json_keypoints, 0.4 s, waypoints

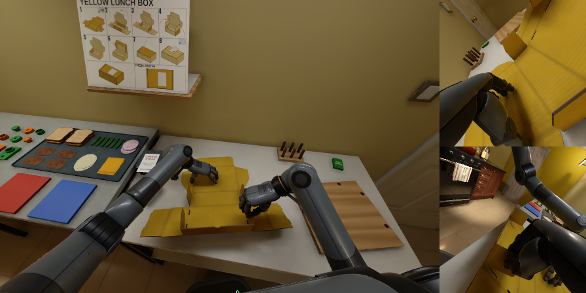R 325 -147 945, -10 21 -97, 12 97 19, 0, tips 18 37 123, 24 50 124, 6 52 124, -13 54 121. L 560 1 816, 0 -3 -100, 9 100 -3, 96, tips 17 12 121, 29 -105 124, 6 -107 125, -18 -107 121. Base. Camera 123 -12 1503, 69 -10 -72, -15 -99 0
{"right": {"points": [337.2, -171.3, 1061.6, 323.5, -156.4, 942.9, 325.9, -136.9, 946.8], "thumb": [18.5, 36.9, 122.8], "index": [23.8, 50.2, 123.9], "middle": [5.6, 52.2, 124.2], "ring": [-13.2, 53.7, 121.1]}, "left": {"points": [559.3, 5.0, 936.4, 565.0, 58.7, 814.6, 554.7, -56.8, 818.4], "thumb": [17.0, 11.8, 121.3], "index": [29.0, -105.1, 123.8], "middle": [5.6, -107.3, 124.8], "ring": [-18.0, -107.0, 121.0]}, "base": [0.0, 0.0, 0.000]}

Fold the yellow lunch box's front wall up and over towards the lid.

{"right": {"points": [450.6, -163.8, 1064.9, 404.0, -158.7, 954.0, 406.6, -138.9, 955.6], "thumb": [18.5, 59.1, 114.1], "index": [22.8, 38.0, 118.7], "middle": [5.6, 47.1, 120.1], "ring": [-12.2, 47.5, 118.3]}, "left": {"points": [558.4, 4.0, 922.4, 562.2, 60.0, 801.5, 551.8, -55.5, 803.3], "thumb": [19.0, 8.2, 121.7], "index": [28.7, -106.3, 123.3], "middle": [5.6, -107.5, 125.7], "ring": [-17.9, -107.2, 120.9]}, "base": [-0.7, 0.0, 0.001]}
